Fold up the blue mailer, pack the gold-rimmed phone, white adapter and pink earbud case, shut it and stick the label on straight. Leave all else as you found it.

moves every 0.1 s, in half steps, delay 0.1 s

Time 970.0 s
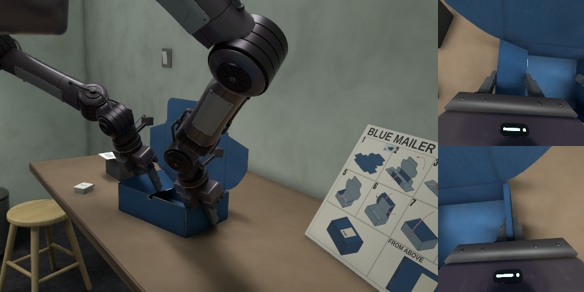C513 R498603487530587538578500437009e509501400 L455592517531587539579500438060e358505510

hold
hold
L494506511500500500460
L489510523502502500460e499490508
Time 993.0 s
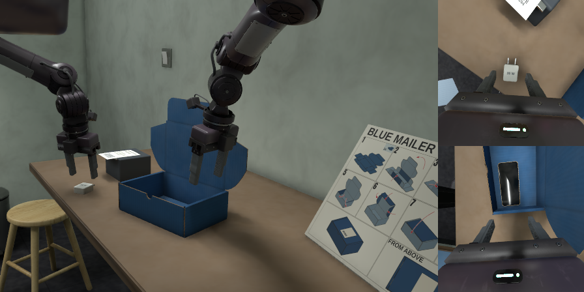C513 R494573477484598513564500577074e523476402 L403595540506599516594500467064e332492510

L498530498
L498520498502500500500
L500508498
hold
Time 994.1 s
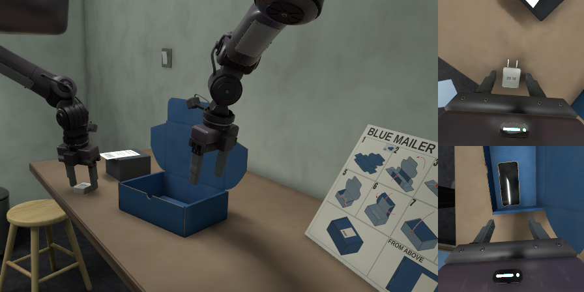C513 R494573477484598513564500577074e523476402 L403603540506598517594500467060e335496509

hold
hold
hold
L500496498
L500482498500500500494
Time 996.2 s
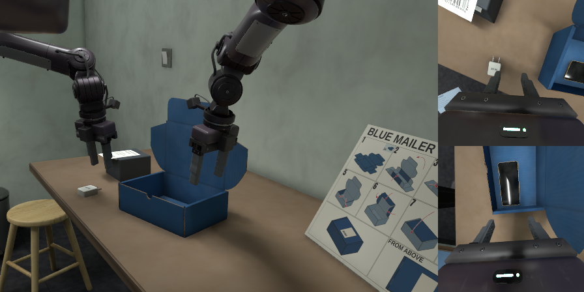C513 R494573477484598513564500577074e523476402 L418583529509599515584501446052e340495512

L442524522500516498500
L458524514500512500500
L477524507500508500500
L492514503
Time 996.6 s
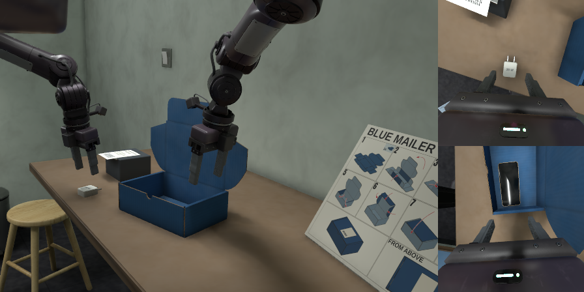C513 R494573477484598513564500577074e523476402 L407589533511599513578500437064e331489511

L498502500500502500500
hold
hold
hold
hold
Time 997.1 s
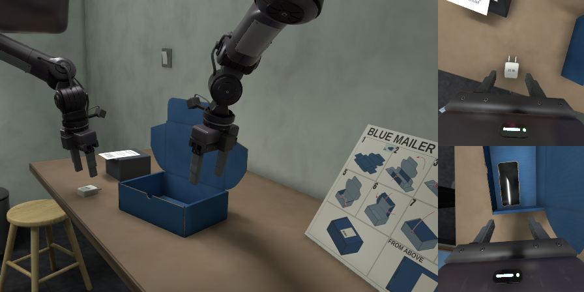C513 R494573477484598513564500577074e523476402 L407590533511599513577500436064e331489511

L501508496
L501518496
L501528496
L500536498
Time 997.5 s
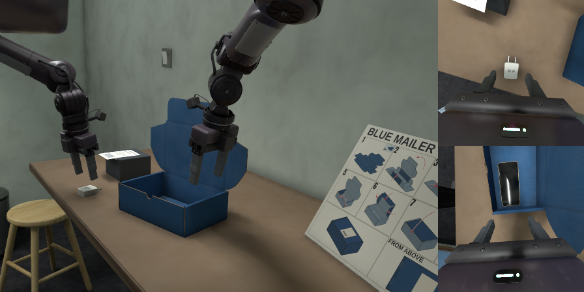C513 R494573477484598513564500577074e523476402 L407593533511599513577500436064e331490510

L500538498
L500538498
L500530498
L499520496
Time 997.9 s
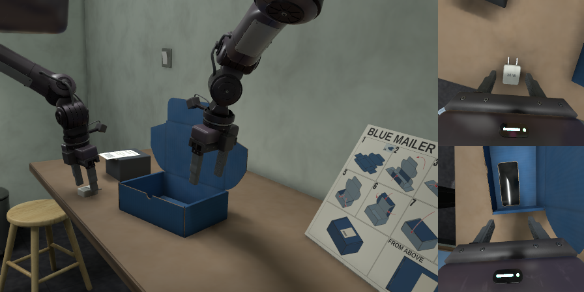C513 R494573477484598513564500577074e523476402 L407602533511599513577500436064e334494509

L498510498
hold
L500498498
hold
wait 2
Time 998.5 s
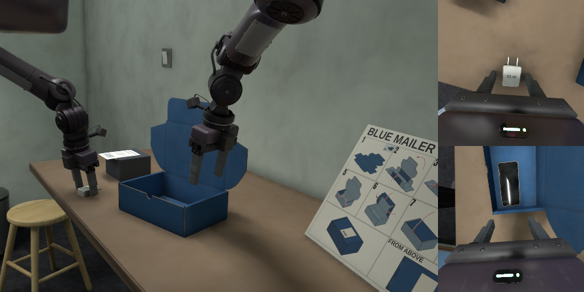C513 R494573477484598513564500577074e523476402 L407604533511599513577500436064e335496508

L500498498502500500465
hold
hold
L498498498
hold
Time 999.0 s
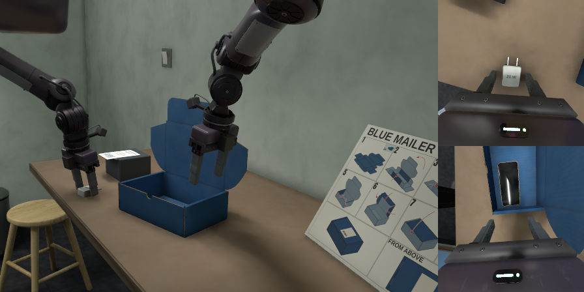C513 R494573477484598513564500577074e523476402 L407604533511598514577500436059e335496508

hold
hold
hold
L500490498
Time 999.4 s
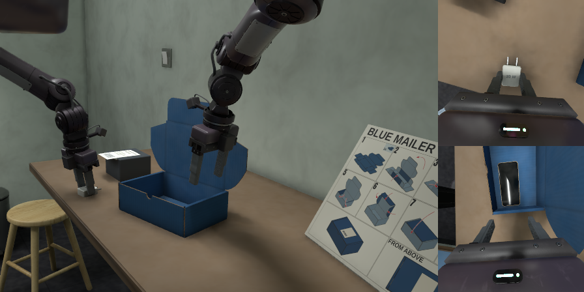C513 R494573477484598513564500577074e523476402 L407604533511598514577500436037e335495508

L500478498500500500490
L505458495
L511440491
L528434484e508488515
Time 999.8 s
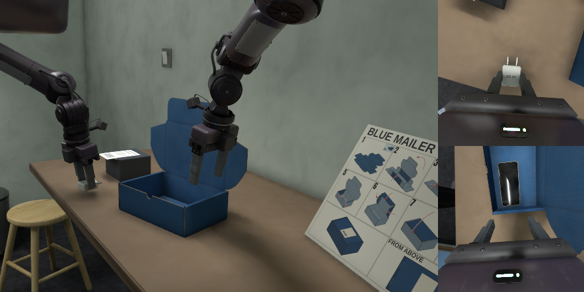C513 R494573477484598513564500577074e523476402 L408597533511598514577500436037e333494509

L551440469
L566452459
L577460454
L581466455
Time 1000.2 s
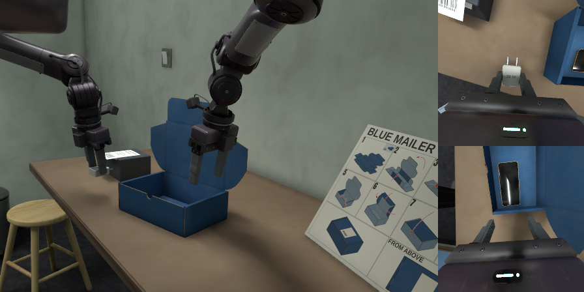C513 R494573477484598513564500577074e523476402 L420585526511598514577500436037e337494511

L579472452
L577474452500498500500
L579476452
L577480454e588522494
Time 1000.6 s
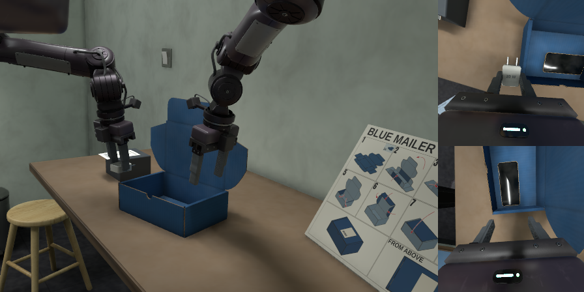C513 R494573477484598513564500577074e523476402 L438579516511598514577500437037e352502510

L570486457
L555496467
L535508477
L518510486
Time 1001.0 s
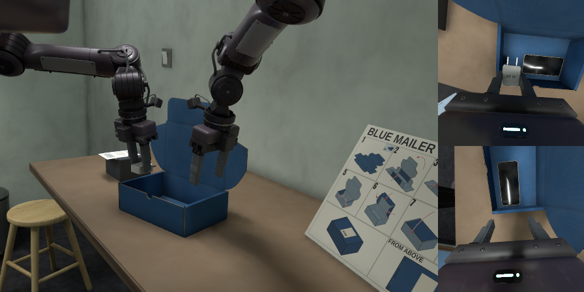C513 R494573477484598514564500577074e523476402 L452578508511598514577500437037e369507508

hold
hold
hold
hold
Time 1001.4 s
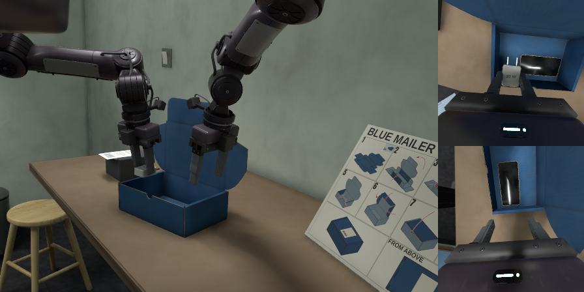C513 R494573477484598514564500577074e523476402 L453579507511598514577500437037e371507507

L498510500
L496522499
L496534499
L496546499
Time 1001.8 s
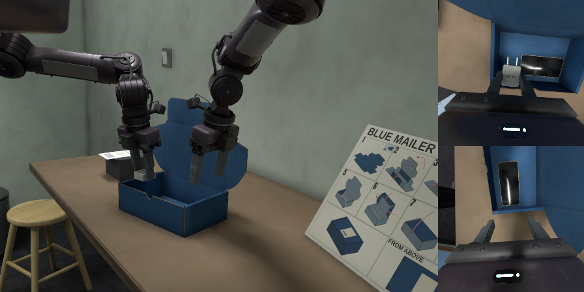C513 R494573477484598513564500577074e523476402 L453582507511598514577500437037e370508507

L496556497
L498562498
L498558500
L498548500
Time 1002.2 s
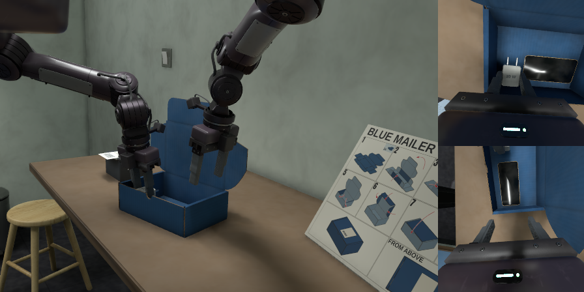C513 R494573477484598514564500577074e523476402 L453596507511598514577500437037e370509506

L498536498
L498524498
L498510500
hold
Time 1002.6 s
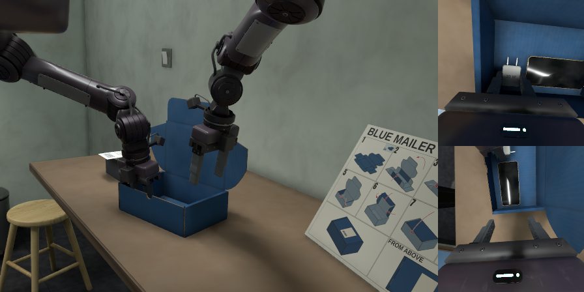C513 R494573477484598514564500577074e523476402 L453603507511598514577500437037e371510505

hold
L498498500500500500510
L498498498500500500509
hold
hold
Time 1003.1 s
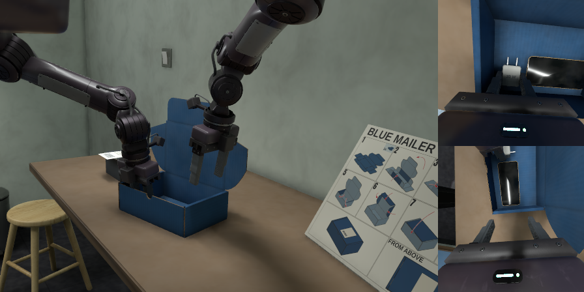C513 R494573477484598513564500577074e523476402 L453603507511598514577500437045e371510505

hold
L498500500
R505496493 L500490500
R516492484 L500474500e503494508
R532484470 L498450498e500492512
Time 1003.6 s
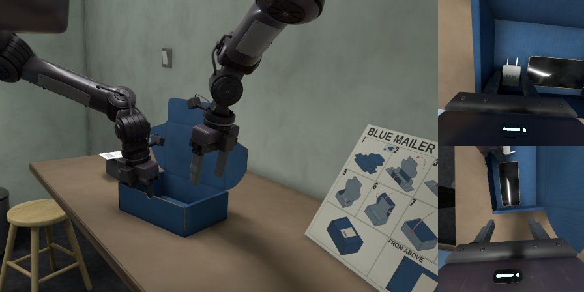C513 R494573477484598513564500577074e523476401 L453602507511598514577500437046e371510505

R549478454 L498426498e497492510
R562474442 L493412505504500501500e497492508
R569470437 L484406516510500503500e501490510
R569470437 L468418540518500504500
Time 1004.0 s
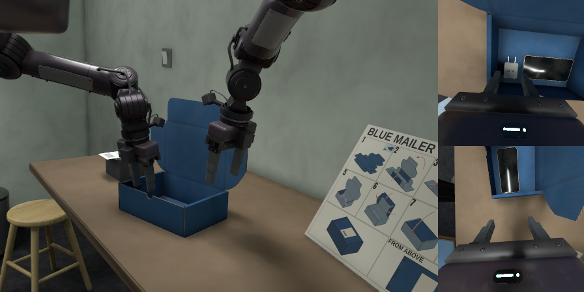C513 R505568468484598514564500577074e526471391 L453588508511598515577501437046e369508507

R564472442 L452442570525500505500
R553476455 L445462589525500505500
R537482469 L448474598522500503500
R521490481 L456480601516500502500
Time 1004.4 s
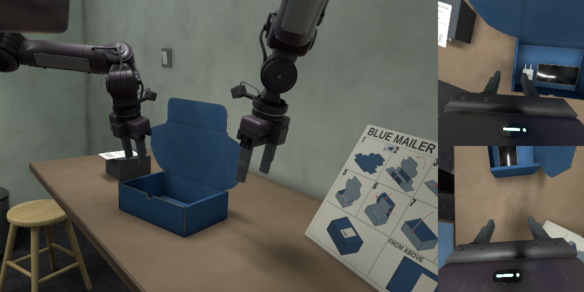C513 R520563455484598514564500577074e527466377 L444574521508595531577514438046e363504511

L466484602512500500500
L478486604510500497500
L488488603506502497500
L504488602505502497500e505472523
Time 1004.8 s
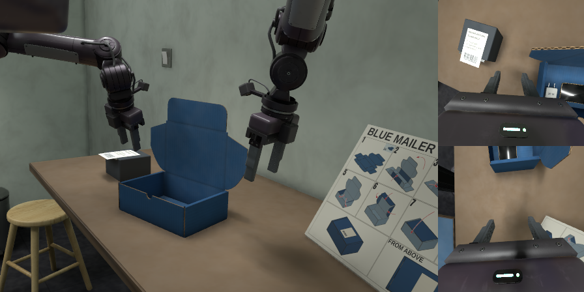C513 R522561453484598514564500577074e527465375 L437570544508591540577520439046e354496516

R498498498 L518488601501500494500e523478521
L535490596497500492500e542486518
L549492587495500491500
L560492575491500489500
